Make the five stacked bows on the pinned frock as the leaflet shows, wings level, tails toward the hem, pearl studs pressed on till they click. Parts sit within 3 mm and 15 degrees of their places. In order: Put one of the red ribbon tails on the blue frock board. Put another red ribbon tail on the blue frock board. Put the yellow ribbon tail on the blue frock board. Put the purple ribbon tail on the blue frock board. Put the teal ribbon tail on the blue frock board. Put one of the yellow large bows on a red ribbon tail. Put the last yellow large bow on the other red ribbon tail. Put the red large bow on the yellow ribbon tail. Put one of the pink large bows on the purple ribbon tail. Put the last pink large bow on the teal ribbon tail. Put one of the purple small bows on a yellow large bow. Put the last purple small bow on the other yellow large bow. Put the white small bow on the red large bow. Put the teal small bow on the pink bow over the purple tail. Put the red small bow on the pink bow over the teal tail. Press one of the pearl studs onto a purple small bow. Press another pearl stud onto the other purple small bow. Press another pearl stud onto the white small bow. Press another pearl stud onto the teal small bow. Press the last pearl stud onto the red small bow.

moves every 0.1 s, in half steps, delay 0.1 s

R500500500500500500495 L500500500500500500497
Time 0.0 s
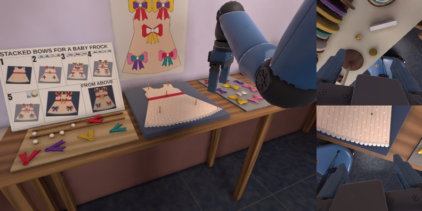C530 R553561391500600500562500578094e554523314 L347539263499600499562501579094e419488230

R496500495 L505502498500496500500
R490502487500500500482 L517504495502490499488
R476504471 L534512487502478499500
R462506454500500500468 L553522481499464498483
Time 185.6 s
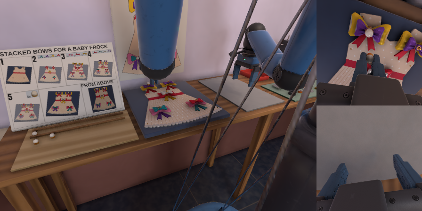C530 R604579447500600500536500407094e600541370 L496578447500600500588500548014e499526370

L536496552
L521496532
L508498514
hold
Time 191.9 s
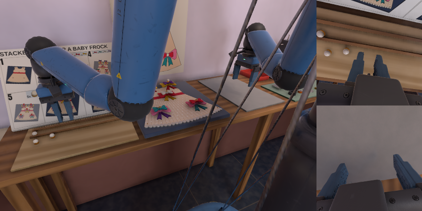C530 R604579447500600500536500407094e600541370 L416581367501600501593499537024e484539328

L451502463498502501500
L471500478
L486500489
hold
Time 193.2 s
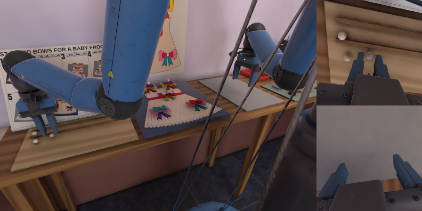C530 R604579447500600500536500407094e600541370 L406591360501600500593500536024e478538328

L502514499
L502504499
hold
L500500500500500500477
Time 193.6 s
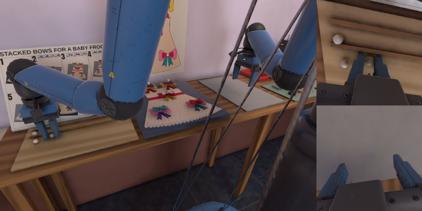C530 R604579447500600500536500407094e600541370 L407593360500600500593500536024e479538328

hold
hold
hold
hold
hold
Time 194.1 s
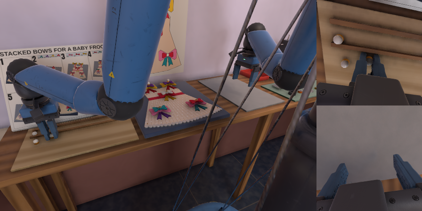C530 R604579447500600500536500407094e600541370 L406593360500600500593500536014e479538328

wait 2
L500486500
L502470499
L506450504
L516436511
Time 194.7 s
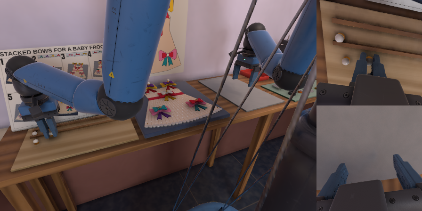C530 R604579447500600500536500407094e600541370 L407590360500600500593500536014e479538328

L540450530
L567476551500500500500
L580492561
L583496564
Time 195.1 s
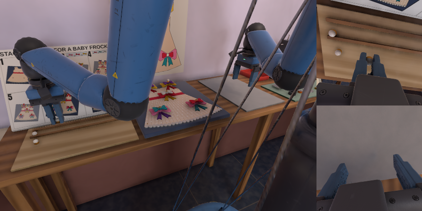C530 R604579447500600500536500407094e600541370 L415580367500600500593500536014e483539328

L583498564
L583498564
L583498564
L583498564
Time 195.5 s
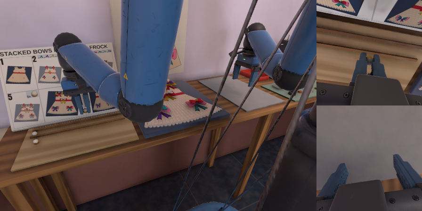C530 R604579447500600500536500407094e600541370 L434579381499600500593501536014e490540328

L583498564
L586498565
L586498565499500498500
L583498564
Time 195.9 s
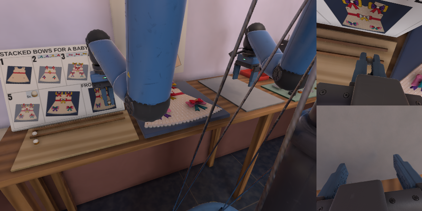C530 R604579447500600500536500407094e600541370 L455579397499600500593501536014e494540331

L581498565
L584498566
L584496566
L583496564
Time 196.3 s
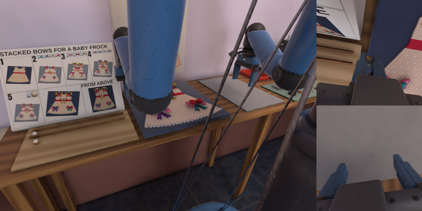C530 R604579447500600500536500407094e600541370 L471578409499600499593501536014e495540336

L583498564
L583498564
L579496559
L569496552
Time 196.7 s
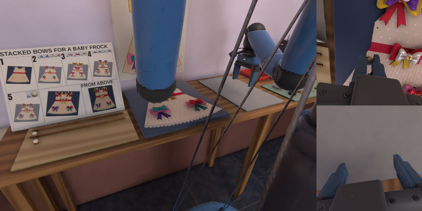C530 R604579447500600500536500407094e600541370 L491578425499600500593501536014e498536349

L550498539
L530498524
L513498510
hold
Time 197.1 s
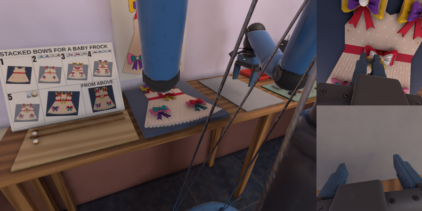C530 R604579447500600500536500407094e600541370 L501578432500600500593500536014e500534354

L500500500
hold
L503500501
L511504500
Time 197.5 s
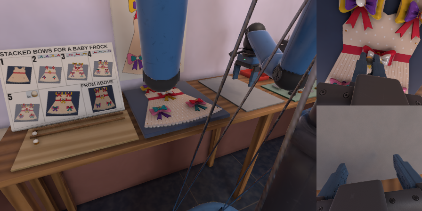C530 R604579447500600500536500407094e600541370 L501578432500600500593500536014e500534354

L521510497
L531516495
L533516496
L521514497
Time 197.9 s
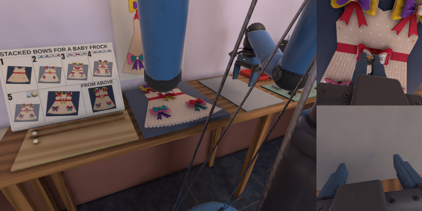C530 R604579447500600500536500407094e600541370 L505580432500600500593500536014e502534353

L506512499
L500508500
L498506501
L500508500
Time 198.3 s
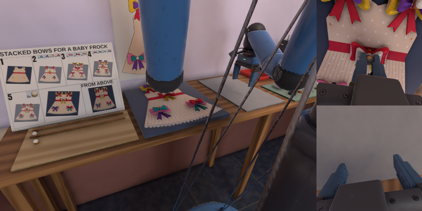C530 R604579447500600500536500407094e600541370 L508582432500600500593500536014e503535353

L500508500
L500508500
L500508500
L500508500
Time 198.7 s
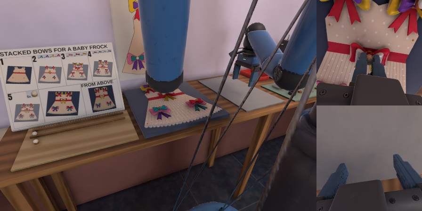C530 R604579447500600500536500407094e600541370 L508584432500600500593500536014e503535353

hold
L500504500
L500500500
hold
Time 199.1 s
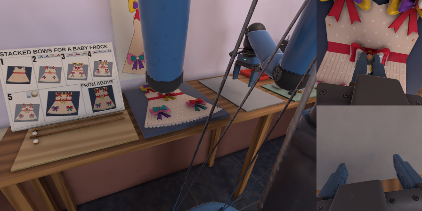C530 R604579447500600500536500407094e600541370 L508584432500600500593500536014e503535353

hold
hold
L500500500500500500514
L500500500500500500510
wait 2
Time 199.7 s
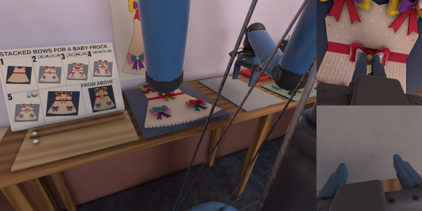C530 R604579447500600500536500407094e600541370 L508584432500600500593500536016e503535353

hold
hold
hold
hold
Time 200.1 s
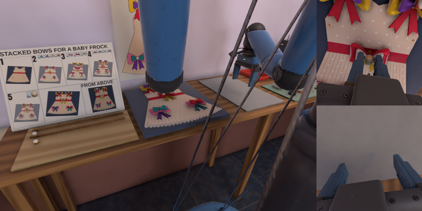C530 R604579447500600500536500407094e600541370 L508584432500600500593500536024e503535353

L500486500
L497474497
L476472485
L452476467
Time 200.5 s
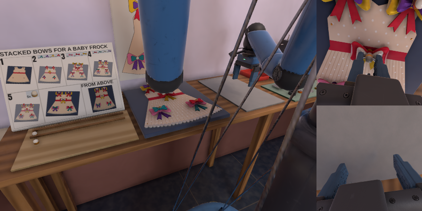C530 R604579447500600500536500407094e600541370 L508581431500600501593500536024e503535353

L432486451
L420496444
L414500440
L414500440
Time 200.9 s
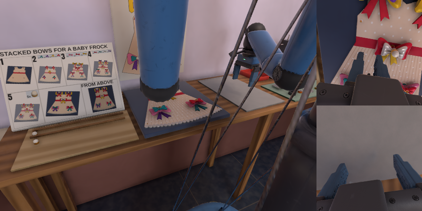C530 R604579447500600500536500407094e600541370 L494577422500600501593499536024e499538344

L417500441
L417500441
L414500440
L414500440
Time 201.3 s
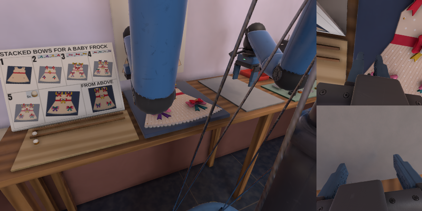C530 R604579447500600500536500407094e600541370 L475577408501600500593499536024e496540334

L414500440
L414500440
L414500440
L415500442
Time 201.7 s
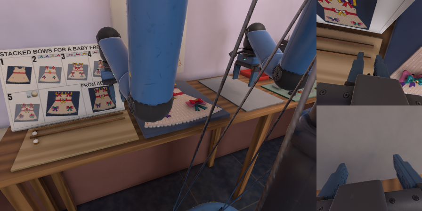C530 R604579447500600500536500407094e600541370 L454577393501600500593499536024e494541328

L415502442
L414502440
L413504438
L412506441501500502500
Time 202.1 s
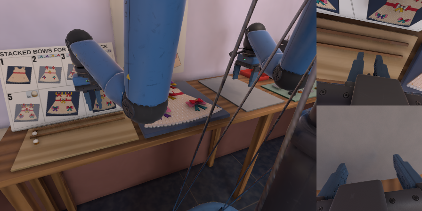C530 R604579447500600500536500407094e600541370 L437578381501600500593499536024e491541327

L412506441
L414508440
L414508440
L415506442
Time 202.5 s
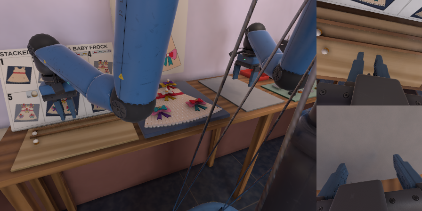C530 R604579447500600500536500407094e600541370 L416580366501600501593499536024e482539328

L418506444
L428506451
L449504464
L469500479
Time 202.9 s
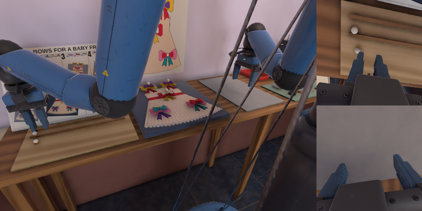C530 R604579447500600500536500407094e600541370 L401581356501600500593499536024e474537328

L485500491
hold
hold
hold
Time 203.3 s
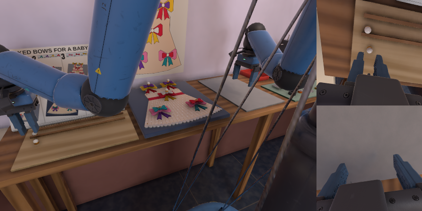C530 R604579447500600500536500407094e600541370 L397581353500600500593500536024e471536328

L500512500
L500526500
L502538499
L502544499
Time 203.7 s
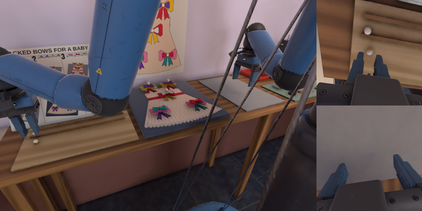C530 R604579447500600500536500407094e600541370 L397584353500600500593500536024e471536328

L500540500
L500530500
L500516500
hold
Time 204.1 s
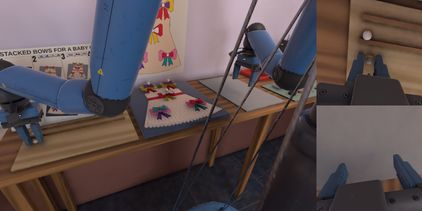C530 R604579447500600500536500407094e600541370 L397593353500600500593500536024e472536328

hold
L502498499500500500476
hold
L500500500
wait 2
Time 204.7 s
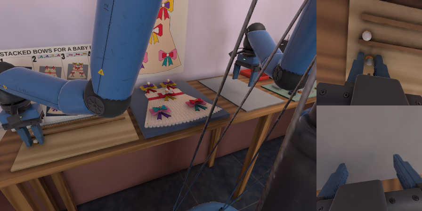C530 R604579447500600500536500407094e600541370 L397593353500600500593500536018e472537328

hold
hold
hold
L500486500
L500470500
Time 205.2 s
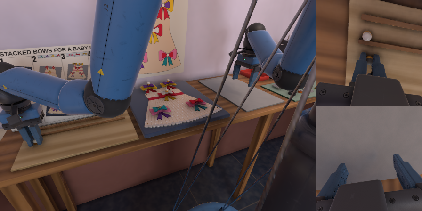C530 R604579447500600500536500407094e600541370 L397592353500600500593500536014e472537328

L505450502
L516438506
L544452520
L574474533
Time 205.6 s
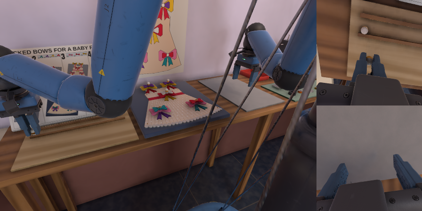C530 R604579447500600500536500407094e600541370 L400582354499600500593500536014e473537328

L590490539
L595496541
L595498541
L595500541
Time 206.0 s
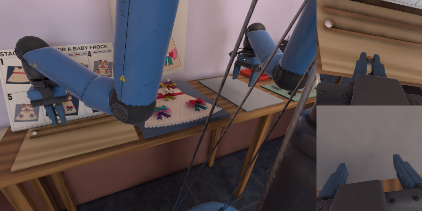C530 R604579447500600500536500407094e600541370 L419579363499600500593501536014e485540326

L595500541
L595498541
L596498543
L596500543
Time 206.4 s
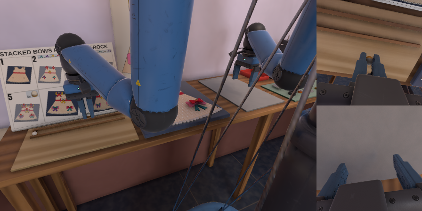C530 R604579447500600500536500407094e600541370 L440579372499600500593501536014e497541321

L596500543
L595498541
L595498541499500498500
L595498541
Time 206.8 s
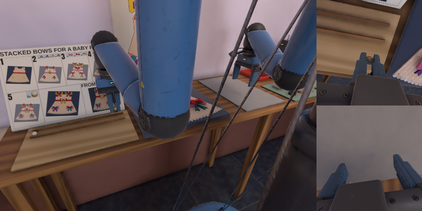C530 R604579447500600500536500407094e600541370 L461578381499600500593501536014e502542316

L596498543
L595498541
L588498540
L579500535
